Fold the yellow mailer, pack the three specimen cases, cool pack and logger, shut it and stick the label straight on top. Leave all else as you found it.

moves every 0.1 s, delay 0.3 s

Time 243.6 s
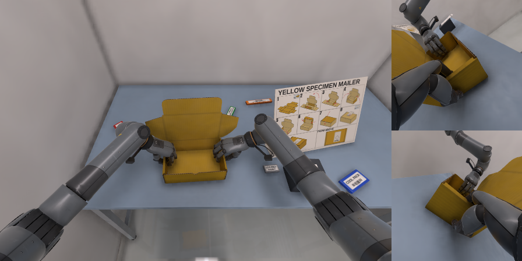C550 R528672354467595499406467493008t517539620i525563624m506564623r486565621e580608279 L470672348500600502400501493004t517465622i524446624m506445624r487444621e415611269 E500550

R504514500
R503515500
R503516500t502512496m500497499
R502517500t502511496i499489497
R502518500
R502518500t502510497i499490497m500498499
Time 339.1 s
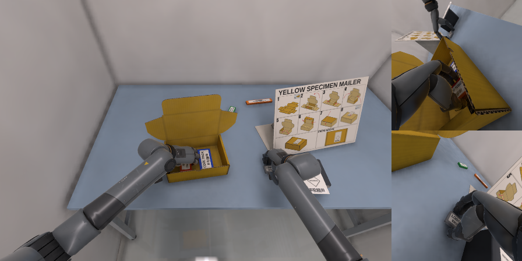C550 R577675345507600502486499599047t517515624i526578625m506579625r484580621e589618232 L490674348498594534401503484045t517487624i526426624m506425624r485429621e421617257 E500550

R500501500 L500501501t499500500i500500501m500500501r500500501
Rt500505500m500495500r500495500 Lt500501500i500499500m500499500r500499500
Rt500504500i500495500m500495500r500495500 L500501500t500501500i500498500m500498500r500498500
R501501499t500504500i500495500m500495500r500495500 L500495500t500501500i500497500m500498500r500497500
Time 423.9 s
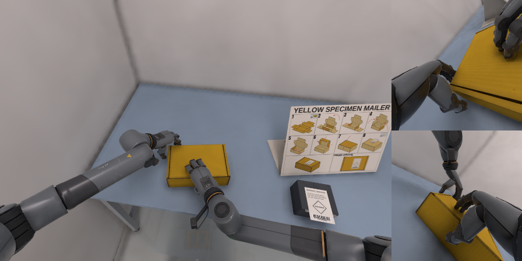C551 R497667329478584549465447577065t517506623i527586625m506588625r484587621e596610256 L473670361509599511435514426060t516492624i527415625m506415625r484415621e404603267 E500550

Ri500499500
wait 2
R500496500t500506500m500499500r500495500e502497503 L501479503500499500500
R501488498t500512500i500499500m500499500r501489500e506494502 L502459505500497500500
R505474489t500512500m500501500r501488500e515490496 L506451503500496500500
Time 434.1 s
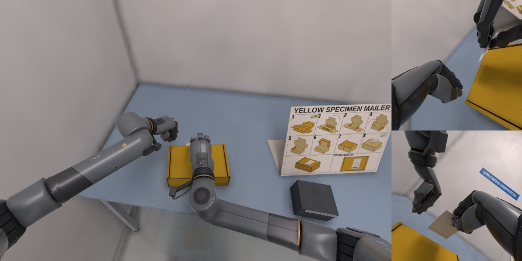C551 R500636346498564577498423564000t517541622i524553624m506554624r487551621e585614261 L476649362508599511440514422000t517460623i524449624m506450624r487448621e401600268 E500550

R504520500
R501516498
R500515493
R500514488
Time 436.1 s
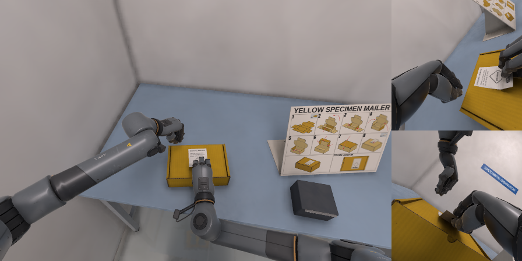C551 R502658337499564577499423564000t517541622i524553624m506554624r487551621e583617256 L490649357510599509427514434000t517460623i524449624m506450624r487448621e405600273 E500550

L511525492500515500500
L503516497
L500512499
L499511499
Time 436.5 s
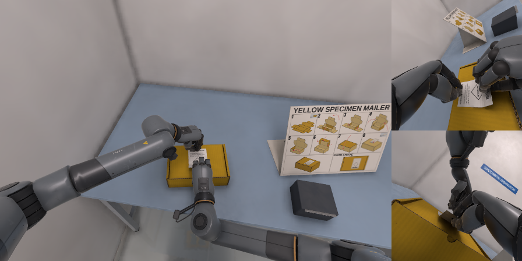C551 R502658336499564577499423564000t517541622i524553624m506554624r487551621e583617256 L501657351512599507412514455000t517460623i524449624m506450624r487448621e409598280 E500550

L500507500
Lt501495499i500504499
Lt501491497i499506498m500502499
Lt501488496i499508497m500503498
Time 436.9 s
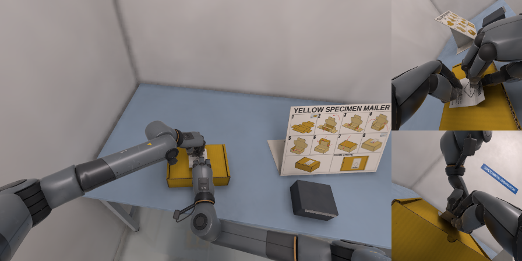C550 R502658337499564577499423564000t517541622i524553624m506554624r487551621e583617256 L501662351512599507411514457000t517460623i524449625m506450624r487448621e411599280 E500550

hold
hold
R500499500t502506498i500495498r500499500 Lt502490496i499507497m500502499
Rt501502500i500498500m500499500 Lt501498499i500502499m500501500
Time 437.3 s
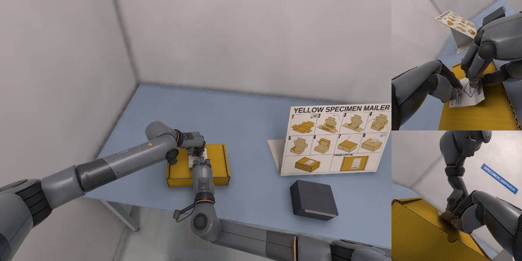C550 R502658337499564577499423564000t517541622i524553624m506554624r487551621e583617256 L501662351512599506411514457000t516458622i524449625m506450624r487448621e411599280 E500550

R500499499t500499500i500501500m500501500r500501500 Lt501500499i500501499m500499500
R500499499t500499500i500502500m500502500r500502500 Lt501498499i500502499m500501500
R500499499t500498500i500502500m500502500r500503500 Lt501493498i500505498m500502499
R500499499t500498500i500503500m500503500r500503500 Lt501491497i499507498m500503499
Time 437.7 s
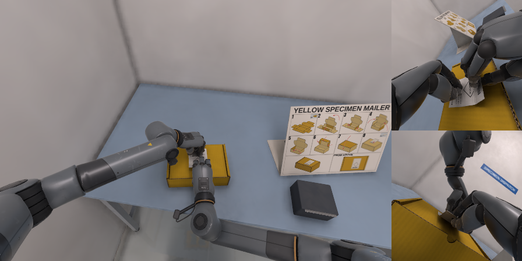C550 R502658336499564577499423564000t517540623i524553624m506554624r487550621e583617256 L502662351512599506411514457000t516458622i524448625m506450624r487448621e411599280 E500550

R500499500t500493500i501507500m500506500r499508500
R500499499t500486500i501512500m500511500r499516500 Lt502491497
R500499496t500484500i501511501m500510501r499513500 Li499507497
R500500492t500486500r499508500 L499502500
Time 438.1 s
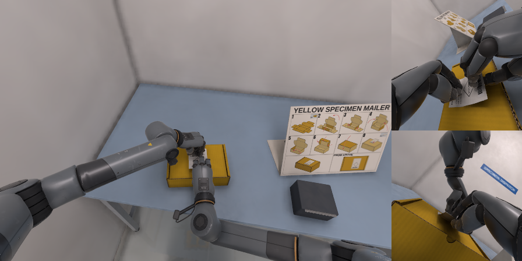C550 R502658336499564577499423564005t517536623i524557624m506558624r487555621e583617256 L502662351512599506411514457000t516458622i524449625m506450624r487448621e411599280 E500550

R500500491t500491500
R500500491t500498500i500501500m500501500 Lt502490497
R500500492t500501501
R500500492t500502501
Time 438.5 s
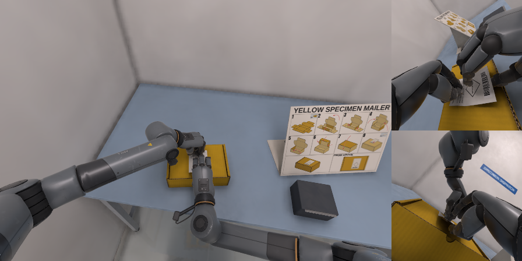C550 R502658334499564577499423564031t517521623i525568625m506568625r486568621e584617255 L502662351512599506411514457000t516457622i524449625m506450624r487448621e411599280 E500550

R500500492t500503501 L499502500t502491497m500503498
R500501493t500504500
R500500495
R500499496
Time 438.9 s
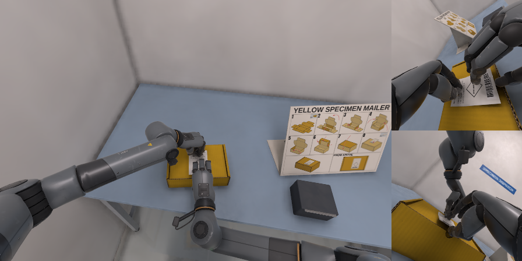C550 R502657330499564577499423564030t517522624i525568625m506568625r485569621e585618253 L502662351512599506411514457000t516457622i524448625m506450624r487448621e411599280 E500550

R500494486
R500489475
R501491481 Lt501494498i499506498m500502499
R500496494 Lt500501500i500502499m500501500
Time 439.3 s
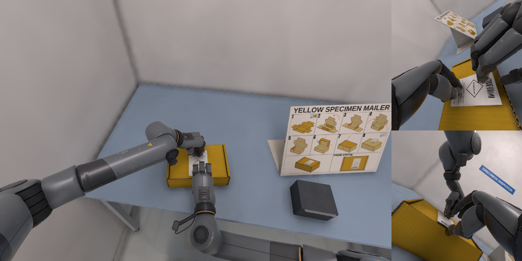C551 R502656326499564577499423564027t517525624i525568625m506568625r485569621e586618250 L502662351512599506411514457000t516457622i524448625m506450624r487448621e411599279 E500550

Lm500501500
Lm500501500
R500500500 Lt501496498i500505498m500502499
Lt501492496i499507497m500503498
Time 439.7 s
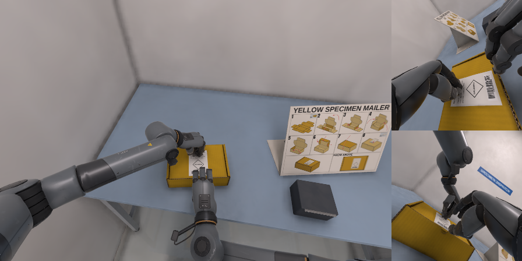C550 R502654321499564577499423564027t517525624i525568625m506568625r485569621e587618248 L501662351512599506411514457000t516458622i524448625m506449625r487448621e411599280 E500550

Lt501491497i499508497
R500500500
hold
hold
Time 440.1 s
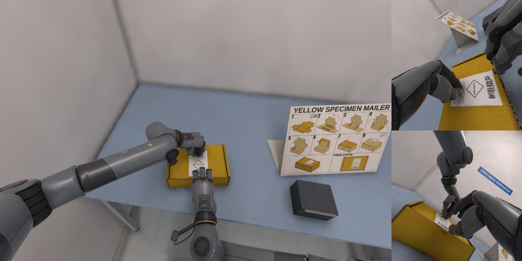C550 R502654321499564577499423564027t517525624i525568625m506568625r485569621e587618248 L501662351512599506411514457000t516457622i524448625m506450624r487448621e411599280 E500550

R516490486496500500500t500498500i500503500m500503500r500503500 L499502502t502491497i499508497
R533479474493500500500t500492500i501508500m500508500r499508500e539481482 L499502504
R544475475492500500500t500487500i501513500m500513500r499512500e547471482 L500502505500500500500
R548476483493500500500t500483500i502516500m500515500r499513501e547465485 L500502506
R549477490493500500500t500484500i501515500m500515500r499515500e546458487 L499502507
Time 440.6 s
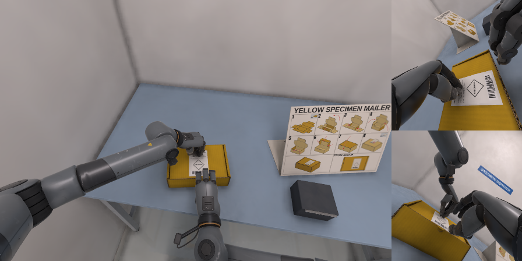C550 R510650315499568573498427568033t517522624i526572625m506572625r485572621e596614244 L502662352513599506411514457000t517456622i524448625m506449624r487448621e411599280 E500550

R546479493494500500500r499511500e540455489 L499503506
R528487496496501500500
R509496499
L498503501
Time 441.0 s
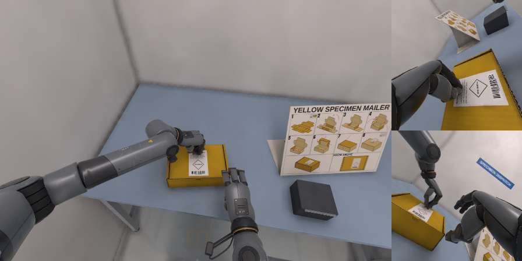C550 R530640309498576565498435576070t517504624i528590625m506590625r484589621e615596238 L501662354513599506411514457000t516457622i524448625m506449624r487448621e412598281 E500550

R500500501501500499500 Lt502495498i499507497
Lt500502500i500502499m500501500
R500501500
L499503499t500499500i500504499
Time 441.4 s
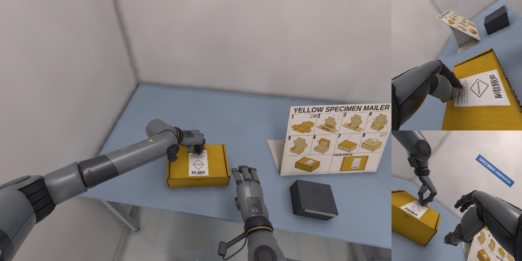C550 R533639309499577564499436577073t517502624i528591625m506591625r483591621e617593238 L502662354513599506411514457000t517456622i524448625m506449624r487448621e412598281 E500550

L498503492t501494498i499507498m500502499
L498503484t502491497i499508497m500503498
L499504480t502491497i499509496
L500504479i499508497
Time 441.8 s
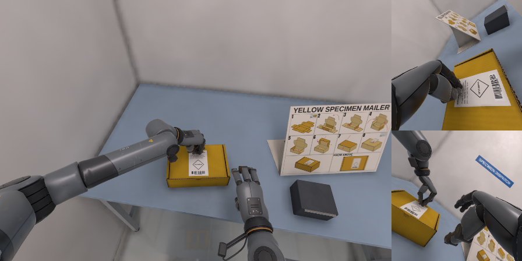C551 R532639309499576565498435576073t517502624i528591625m506591625r483591621e617593237 L501662352513599507411514457000t516457622i524448625m506450624r487448621e411599280 E500550

L500503479
L500504480
L500504481
L500504482
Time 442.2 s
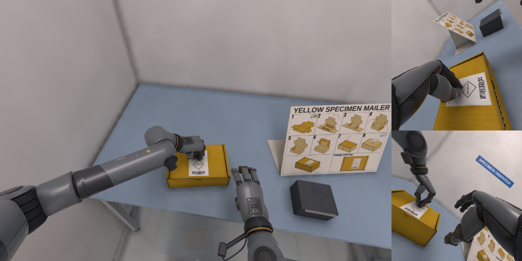C550 R532639309499576565498435576073t517502624i528591625m506591625r483591621e617593237 L502662345513599507411514457000t516456621i524448625m506449624r487448621e408601275 E500550

L500504482
L500504483
L500504485
L500504487
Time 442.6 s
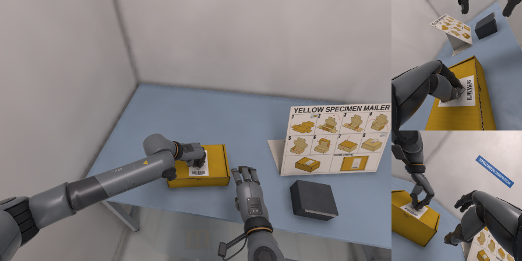C550 R532639309499576565498435576073t517502624i528591625m506591625r483591621e617593237 L502662336513599507411514457000t516456621i524448625m506449624r487448621e406603270 E500550

L499504491
L499503497
L499503508
L498503517
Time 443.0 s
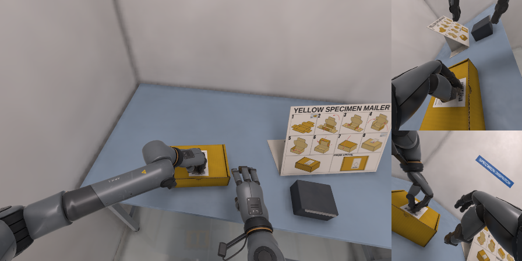C550 R532639309499576565498435576073t517502624i528591625m506591625r483591621e617593237 L502663332513599507411515457000t516456621i524448625m506449624r487448621e405604267 E500550

L498502524
L498502527
L498502528
R500500501 L497502527
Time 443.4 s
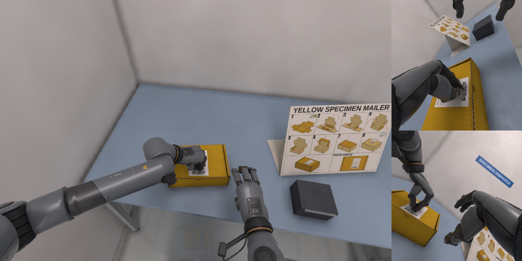C550 R532639309499576565498435576073t517502624i528591625m506591625r483591621e617593238 L502662338513599506411514457000t516456622i524448625m506449624r487448621e406603272 E500550

L497502526
L498502524
L498502515
hold
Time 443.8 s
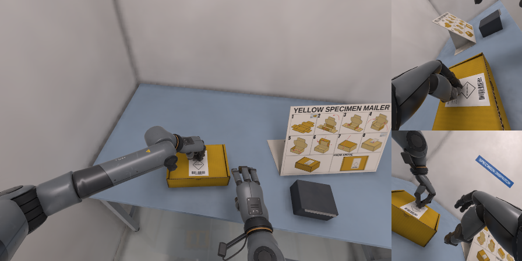C550 R532639309499576565498435576073t517502624i528591625m506591625r483591621e617593238 L501662349513599506411514457000t517456622i524448625m506450624r487448621e410599279 E500550

hold
hold
L499493501t501496499i500504498m500499500r500497501
L498482501t500514503i501488502m500485503r499484502
L495468499500499500500t500531503i503468501m500466503r497466501
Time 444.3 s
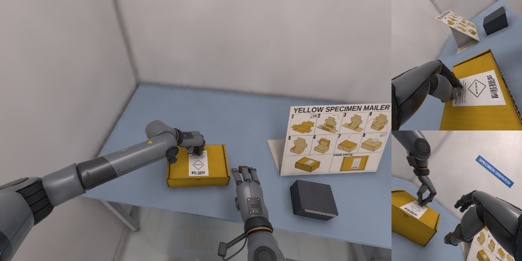C550 R532639309499576565498435576073t517502624i528591625m506591625r483591621e617593238 L501662353513599506411514457000t516456622i524448625m506449624r487448621e411599281 E500550

L489462495500497499500t499537501i503467500m500465500r497466499
L478471489502487498500t500529499i502479498m500479498
L469484484503477498500i501487498m500489498r499490498
L463491481504473497500m500495499
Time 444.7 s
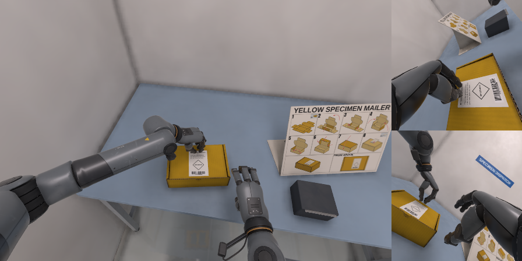C551 R532639309499576564498436576073t517502624i528591625m506591625r483591621e617593237 L500652352513599506411514456033t516476625i526427627m506426627r485424623e406595279 E500550

L460493480505472496500
L458495480505472497500i500499500
L458494480505472497500
L458494480505472497500
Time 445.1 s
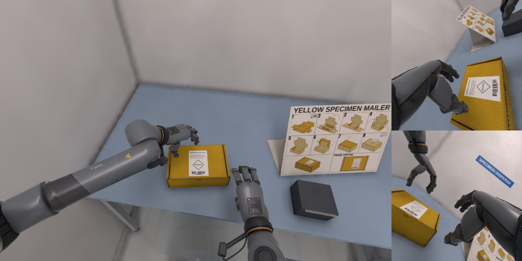C551 R533639309499576565498435576073t517502624i528591625m506591625r483591621e617593237 L486645346513598516431520431072t516497623i528409625m506409625r483408621e398603257 E500550

L458495480505471497500
L457495480504471498500
L460495481504473498500
L476497488503483499500e515503470
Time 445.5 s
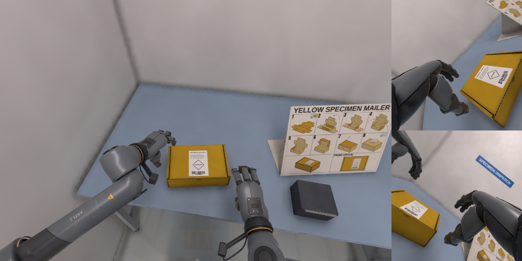C551 R533639309499576565498435576073t517502624i528591625m506591625r483591621e617593237 L468641337509596528466529411073t516498623i528409625m506409625r483408621e401610229 E500550

L491500495e506500489
Le502500499
L499502501
hold
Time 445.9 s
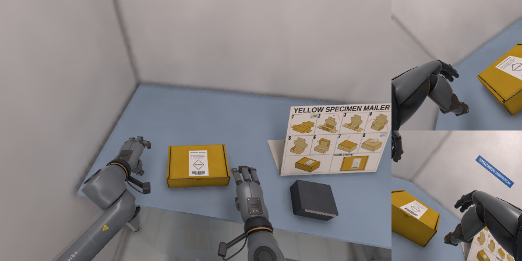C550 R532639309499576565498435576073t517502624i528591625m506591625r483591621e617593238 L454639332502594534496535406073t516498623i528409625m506409625r483408621e407612216 E500550

hold
hold
hold
hold
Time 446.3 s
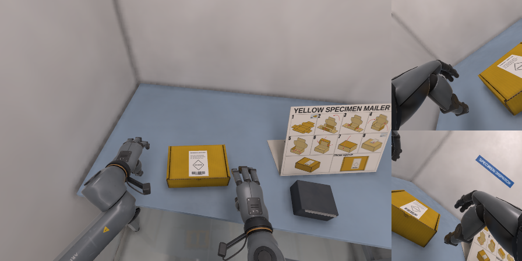C551 R533639309499576565498435576073t517502624i528591625m506591625r483591621e617593237 L454640331502594534496534406073t516498623i528409625m506409625r483408621e407612215 E500550

hold
hold
hold
hold
